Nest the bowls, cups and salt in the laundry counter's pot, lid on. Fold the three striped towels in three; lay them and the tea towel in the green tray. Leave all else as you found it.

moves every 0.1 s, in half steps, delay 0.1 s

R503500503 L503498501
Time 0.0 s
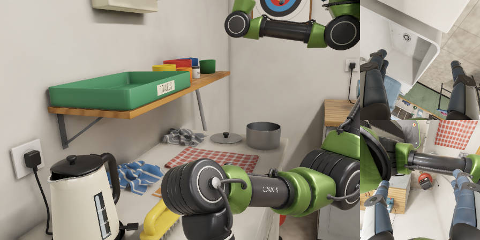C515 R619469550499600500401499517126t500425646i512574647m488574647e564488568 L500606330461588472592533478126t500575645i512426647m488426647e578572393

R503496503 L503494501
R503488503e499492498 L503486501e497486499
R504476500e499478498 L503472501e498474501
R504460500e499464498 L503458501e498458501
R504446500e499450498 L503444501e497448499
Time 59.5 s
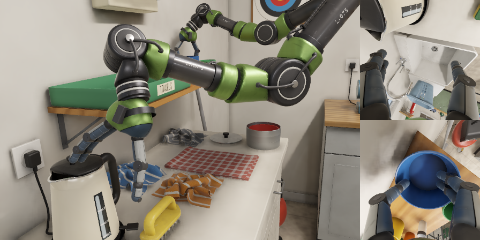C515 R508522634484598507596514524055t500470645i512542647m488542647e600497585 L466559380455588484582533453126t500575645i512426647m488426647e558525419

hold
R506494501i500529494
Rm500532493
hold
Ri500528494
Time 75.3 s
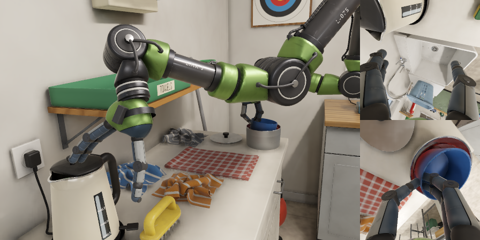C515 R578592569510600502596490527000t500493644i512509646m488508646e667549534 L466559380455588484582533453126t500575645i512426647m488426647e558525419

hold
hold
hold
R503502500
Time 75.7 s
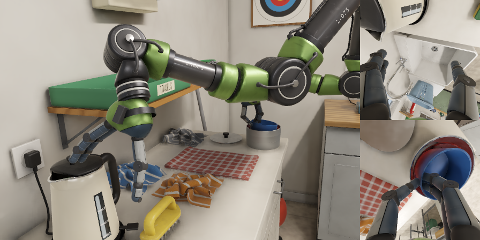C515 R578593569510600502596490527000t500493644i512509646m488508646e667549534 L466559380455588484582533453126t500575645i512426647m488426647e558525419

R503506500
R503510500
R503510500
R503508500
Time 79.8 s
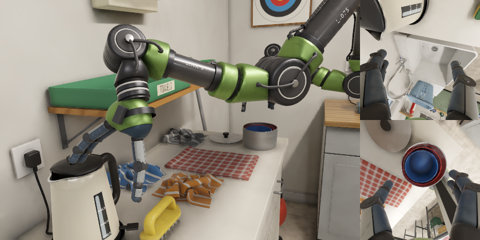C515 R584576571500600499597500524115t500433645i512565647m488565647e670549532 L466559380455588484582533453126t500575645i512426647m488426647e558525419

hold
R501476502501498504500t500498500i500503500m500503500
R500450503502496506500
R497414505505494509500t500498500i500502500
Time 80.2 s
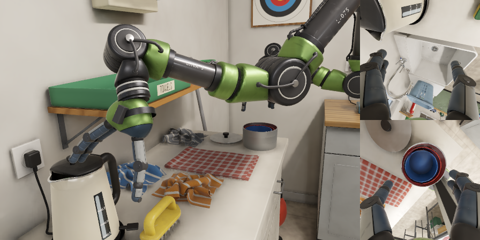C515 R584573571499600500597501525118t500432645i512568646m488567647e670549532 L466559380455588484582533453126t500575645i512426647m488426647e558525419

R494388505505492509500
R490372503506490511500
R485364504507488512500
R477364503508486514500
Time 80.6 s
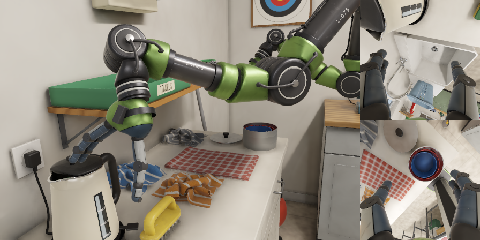C515 R582555572493600503595506530120t500431645i512568646m488568647e663549537 L466559380455588484582533453126t500575645i512426647m488426647e558525419

R467366500510484515500
R459370499510484515500
R452372497511482517500
R444376493511482517500
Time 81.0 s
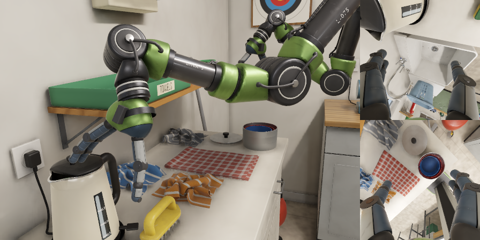C515 R577537572485599507592511537120t500431645i512568646m488568647e654547543 L466559380455588484582533453126t500575645i512426647m488426647e558525419

R434380491511482517500
R422392485512482516500
R408406481511480511500
R393428475513480507500
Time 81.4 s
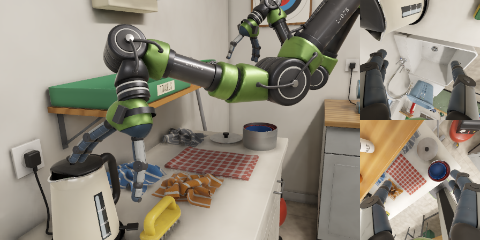C515 R566519571476596512587516547120t500431645i512568646m488568647e637542551 L466559380455588484582533453126t500575645i512426647m488426647e558525419

R383448468512480503500
R375466464512482499500
R372478461510482497500
R371484462512484496500
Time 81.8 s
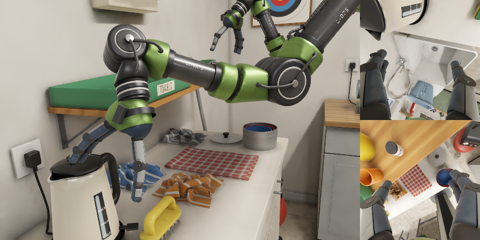C515 R544510566475595516581512557120t500431645i512568646m488568647e617532552 L466559380455588484582533453126t500575645i512426647m488426647e558525419

R371488462512484496500
R370494465510484497500
R370500468509486495500
R368510472508488497500
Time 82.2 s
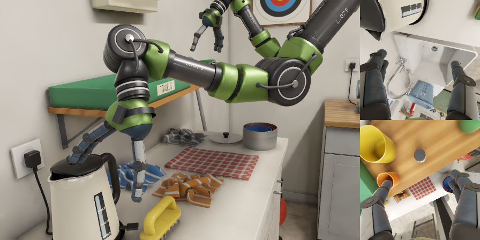C515 R526509561476595519577507564120t500431645i512568646m488568647e607525549 L466559380455588484582533453126t500575645i512426647m488426647e558525419

R367518477505490496500
R368528482505492496500
R373532488502494496500
R394532492502496496500
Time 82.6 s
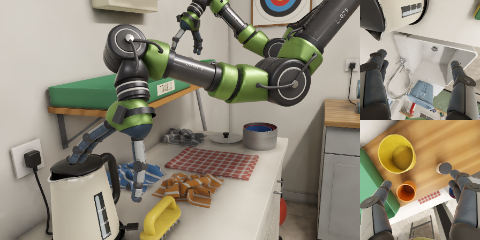C515 R502512557479596520573501568120t500431645i512568646m488568647e594513547 L466559380455588484582533453126t500575645i512426647m488426647e558525419

R419526495
R452518497
hold
R494504502
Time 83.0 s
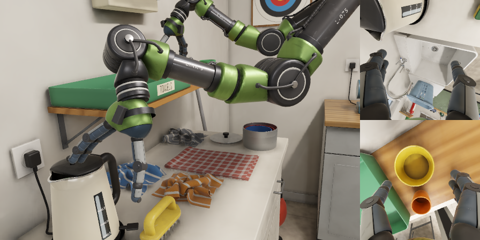C515 R491516557480596521572500569120t500431645i512568646m488568647e589506546 L466559380455588484582533453126t500575645i512426647m488426647e558525419

hold
hold
hold
R498502504t500504500i500496500m500496500
R495506507t500505501i500496501m500497501
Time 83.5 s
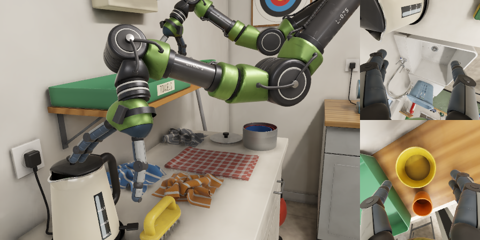C515 R491516557480596521572500569120t500431645i512568646m488568647e589506546 L466559380455588484582533453126t500575645i512426647m488426647e558525419

R489512509t500515503i500488502m500489502
R486518511t500503501i500497501m500498501
R481520512t500512501i500491501m500491501
R481522512t500494498i500504499m500503498
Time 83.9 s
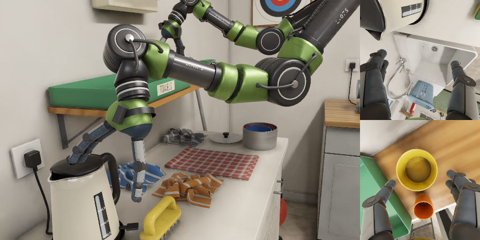C515 R489518558480596521572500569103t500441647i512560648m488561648e589505547 L466559380455588484582533453126t500575645i512426647m488426647e558525419

R483524511
R486528508
R491524507i500503499
R495520507m500501500
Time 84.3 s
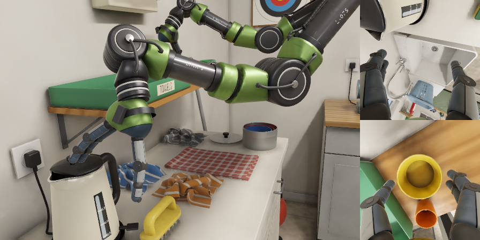C515 R485522559480596521573500569110t500436646i512563647m488563647e588504547 L466559380455588484582533453126t500575645i512426647m488426647e558525419

hold
hold
hold
hold
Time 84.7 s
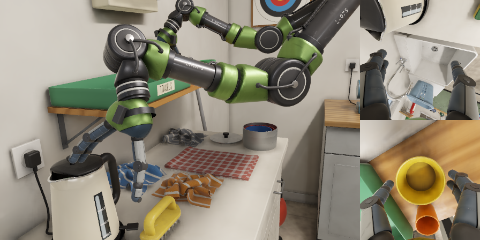C515 R484524560480596521572500569111t500435646i512564647m488564647e588504547 L466559380455588484582533453126t500575645i512426647m488426647e558525419

Rt500504500i500496500m500496500
Rt500505500i500495500m500495500
Rt500505500i500495500m500495500
Rt500505500i500495500m500495500
Rt500505500i500495500m500495500
Rt500505500i500495500m500495500
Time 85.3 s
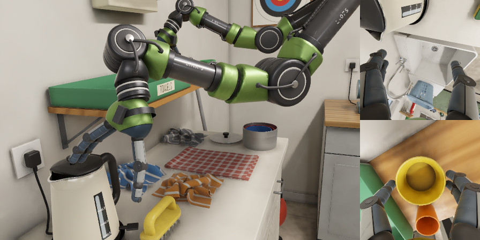C515 R484525560480596521572501569101t500441646i512559647m488559646e588504547 L466559380455588484582533453126t500575645i512426647m488426647e558525419

Rt500505500i500495500m500495500
Rt500505500i500495500m500495500
Rt500501500i500499500m500499500
Rt500507501i500494501m500494501
Rt500515501i500489501m500489501
Rt500521500i500485501m500484501
hold
Ri500484500m500484500
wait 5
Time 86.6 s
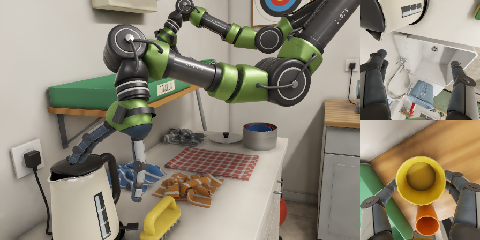C515 R485524560480596521572501569089t500447646i512554647m488554647e588504547 L466559380455588484582533453126t500575645i512426647m488426647e558525419

R506496501
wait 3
R506494501
R507490499
R510484500
R511478501
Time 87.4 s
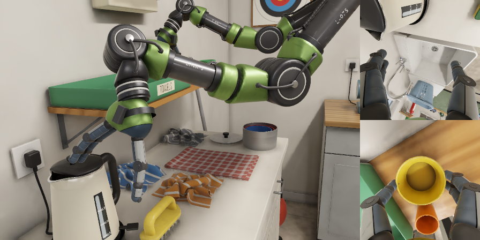C515 R485524560480596521573501569089t500447646i512554647m488554647e588504547 L466559380455588484582533453126t500575645i512426647m488426647e558525419

R513476500
R513474500
R511478501
R510482500
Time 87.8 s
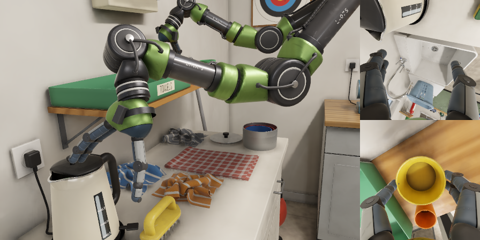C515 R486520560480596521572501569089t500447646i512554647m488554647e588504547 L466559380455588484582533453126t500575645i512426647m488426647e558525419

R508488501
hold
hold
hold
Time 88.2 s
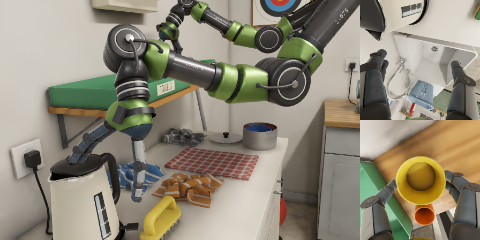C515 R487519560480596521572500569089t500447646i512554647m488554647e588504547 L466559380455588484582533453126t500575645i512426647m488426647e558525419

hold
R511490504
R521480507
R531468511
R543460512
R552458515
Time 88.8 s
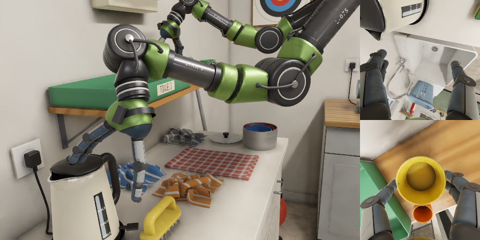C515 R489516560479596521572501569089t500447646i512554647m488554647e589505548 L466559380455588484582533453126t500575645i512426647m488426647e558525419

R564458516
R574464516500502500500
R586472516501504502500
R595482514504506502500
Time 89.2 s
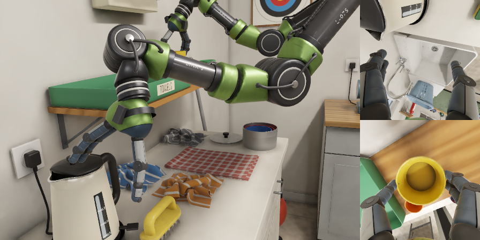C515 R497511562479596521572501569089t500447646i512554647m488554647e591508549 L466559380455588484582533453126t500575645i512426647m488426647e558525419

R605488514504508502500
R610494513504508502500
R610496513505508503500
R610498513505508503500
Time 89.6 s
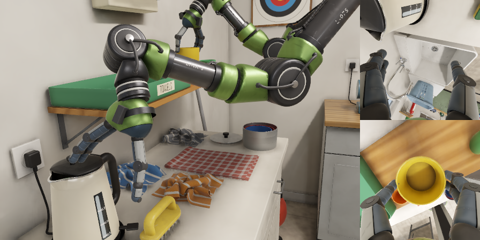C515 R514508564478595524575501566089t500447646i512554647m488554647e600519549 L466559380455588484582533453126t500575645i512426647m488426647e558525419

R611502515507508505500
R611504515508506507500
R611508515509506505500
R611508515511506507500
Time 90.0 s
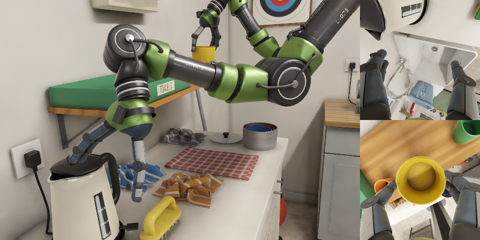C515 R528509566476593527577501563089t500447646i512554647m488554647e607525549 L466559380455588484582533453126t500575645i512426647m488426647e558525419

R611510515511506507500
R611510515511506507500
R611512515511506507500
R608518514509504505500
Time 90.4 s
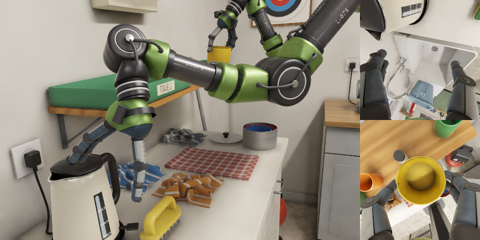C515 R545510567473590533579501561089t500447646i512554647m488554647e618533548 L466559380455588484582533453126t500575645i512426647m488426647e558525419

R604528512
R593544511
R581562510498498497500
R570576508493496495500
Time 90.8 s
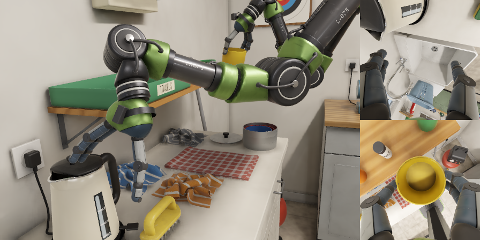C515 R562515569471588537580500560089t500447646i512554647m488554647e635542545 L466559380455588484582533453126t500575645i512426647m488426647e558525419

R563586506491494492500
R558590505491492492500
R557590504490492490500
R554592504488492491500
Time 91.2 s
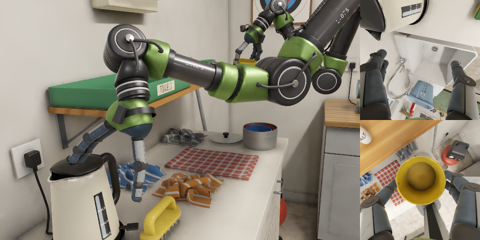C515 R571527570473590533578500562089t500447646i512554647m488554647e647546543 L466559380455588484582533453126t500575645i512426647m488426647e558525419

R552592505488492491500
R547592504491494492500
R541592503492494493500
R532592502493496495500
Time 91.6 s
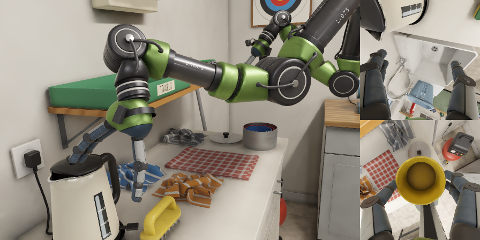C515 R578541570476593527575500566089t500447646i512554647m488554647e661548537 L466559380455588484582533453126t500575645i512426647m488426647e558525419

R527592502495496497500
R521592501
R518590501498498497500
R517590502498498497500
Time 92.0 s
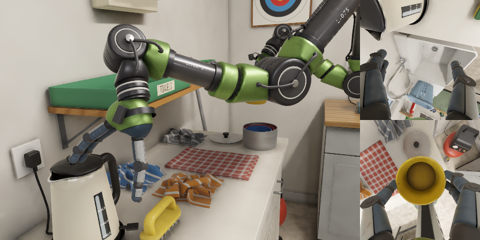C515 R583558570478595523574501567089t500447646i512554647m488554647e673548530 L466559380455588484582533453126t500575645i512426647m488426647e558525419

R517590502
R516590500498496497500
R516586500
R513574500
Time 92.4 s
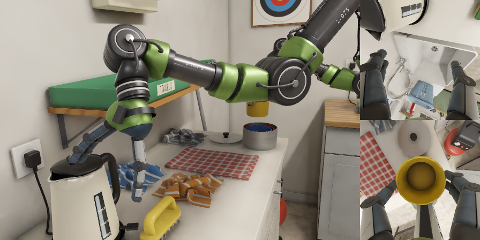C515 R585572570480596522573500568089t500447646i512554647m488554647e679548527 L466559380455588484582533453126t500575645i512426647m488426647e558525419

R511558501497498500500
R508536501
hold
R506506501500500500500
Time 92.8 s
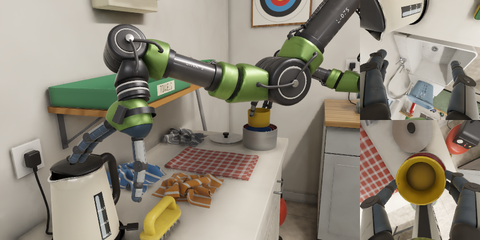C515 R586580570480596520572501569089t500447646i512554647m488554647e681547525 L466559380455588484582533453126t500575645i512426647m488426647e558525419

hold
hold
R503498500
hold
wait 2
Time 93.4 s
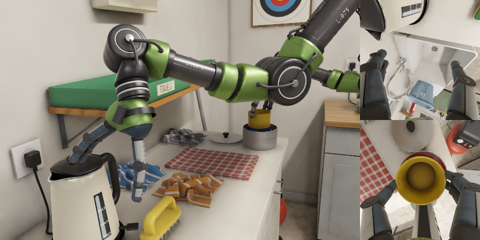C515 R586581570480596520572500569089t500447646i512554647m488554647e681547525 L466559380455588484582533453126t500575645i512426647m488426647e558525419

R501500502
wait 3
R503504500
R503512500
R503522500
R503528500
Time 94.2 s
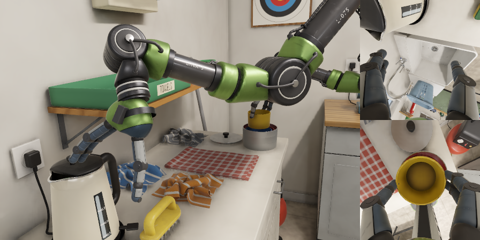C515 R586582570480596520572500569089t500447646i512554647m488554647e681547525 L466559380455588484582533453126t500575645i512426647m488426647e558525419

R503534500
R503536500
R503536500
R503536500
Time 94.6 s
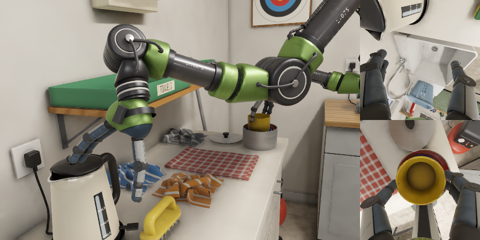C515 R586588570480596520572500569089t500447646i512554647m488554647e682547525 L466559380455588484582533453126t500575645i512426647m488426647e558525419

R504536502
R504536502
R504530502
R503522500
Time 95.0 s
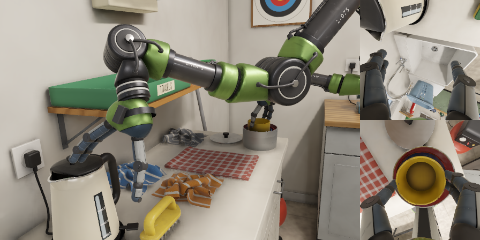C515 R586593570480596520572500569089t500447646i512554647m488554647e682547524 L466559380455588484582533453126t500575645i512426647m488426647e558525419

R503514500
R503506500
hold
hold
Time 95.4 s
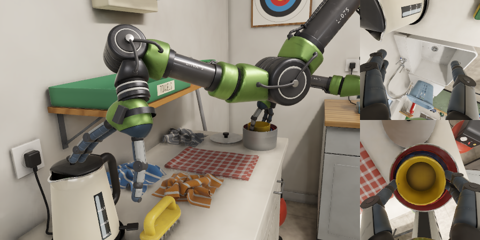C515 R586596570480596520572500569090t500447646i512554647m488554647e682547524 L466559380455588484582533453126t500575645i512426647m488426647e558525419

Rt500514500i500488501m500488501
Rt500505500i500496500m500496500
Rt500499500i500501500m500501500
Rt500498500i500502500m500502500
Rt500497500i500503500m500503500
Rt500496500i500504500m500504500
Rt500495500i500504500m500504500
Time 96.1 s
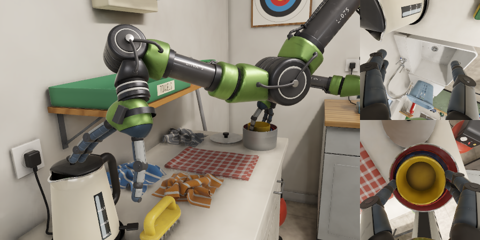C515 R586596570480596520572500569095t500444645i512556647m488556647e683547524 L466559380455588484582533453126t500575645i512426647m488426647e558525419

R503500500i500502500m500502500
hold
hold
Rt500496500
hold
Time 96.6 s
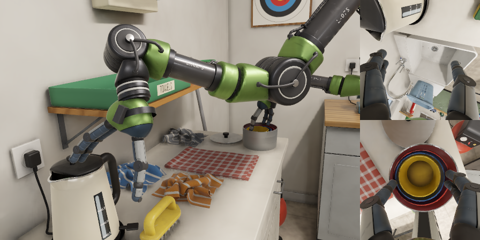C515 R586596570480596520572501569100t500441646i512559647m488559647e683547524 L466559380455588484582533453126t500575645i512426647m488426647e558525419

Rt500495499
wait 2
R502486499t500495499
R500470500
R500448503499506498500
R499434506495512497500t500498499
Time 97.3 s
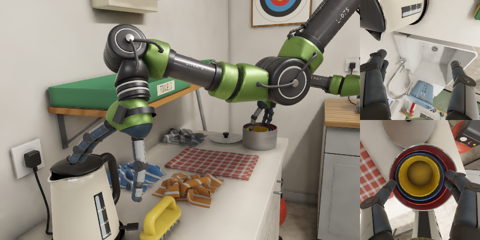C515 R586594570480596520572500569104t500438645i512559647m488559647e682547524 L466559380455588484582533453126t500575645i512426647m488426647e558525419

R499424511491520492500t500502500
R498422514488524491500
R497432515488524491500t500503501
R499446511489520493500
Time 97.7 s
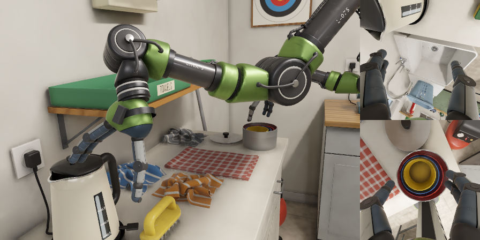C515 R585582571485597518579501562103t500438645i512559647m488559647e678548527 L466559380455588484582533453126t500575645i512426647m488426647e558525419

R499466506t500501500
hold
hold
hold
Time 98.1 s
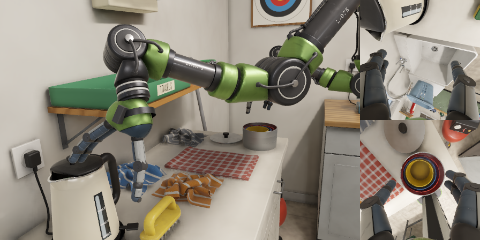C515 R585577572489598515583501556102t500440645i512559647m488559647e675548529 L466559380455588484582533453126t500575645i512426647m488426647e558525419

hold
R502500503
R502496503500502500500t500503500i500497500m500497500
R502478506497506500500t500506501m500496501
R502452509494510502500t500503500m500497500
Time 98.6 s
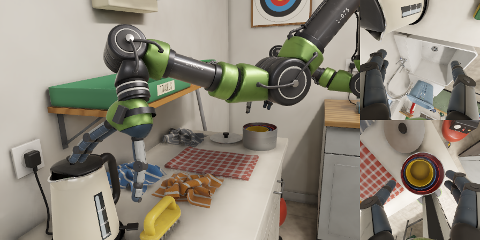C515 R585577572489598515583501556101t500440645i512559647m488559647e675548529 L466559380455588484582533453126t500575645i512426647m488426647e558525419

R500418513490516503500t500507501i500495501m500495501
R501390517488522504500t500499500i500499500m500500499
R499372521487524506500m500501500
R497366525487526506500
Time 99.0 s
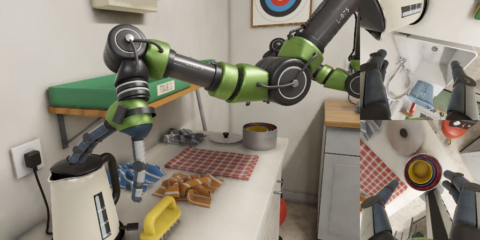C515 R584567574488599512587504549091t500446646i512554647m488554647e671549531 L466559380455588484582533453126t500575645i512426647m488426647e558525419

R491366530488524507500m500501500
R483368536491520507500i500501500
R475370543496516508500
R469374548499512508500
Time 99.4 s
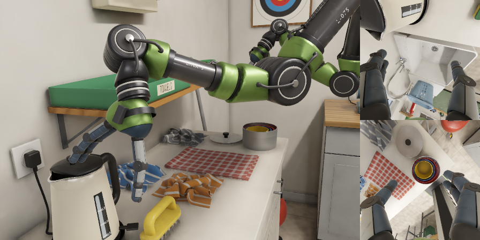C515 R583546578486599507592511537095t500443646i512555647m488556647e660548540 L466559380455588484582533453126t500575645i512426647m488426647e558525419

R464376551502512509500
R458382553502510509500
R446392561501510507500
R432408566
